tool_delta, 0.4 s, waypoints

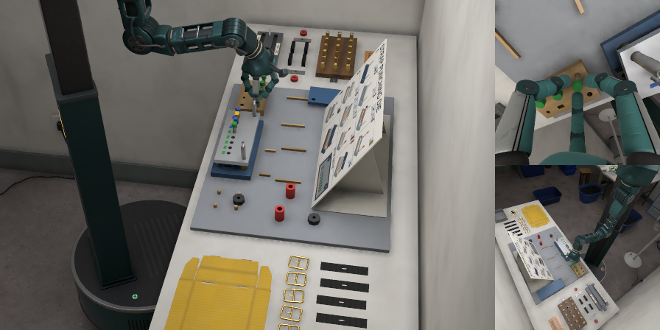R 12 1283 1693, 0 100 0, -94 0 -35, 23, tips 0 -20 152, 17 10 152, -17 10 152. Base. Camera 1358, -1 68 73, 100 2 0

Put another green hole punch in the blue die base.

R500500503500500500492t500505500i496498500m504498500 B500500500
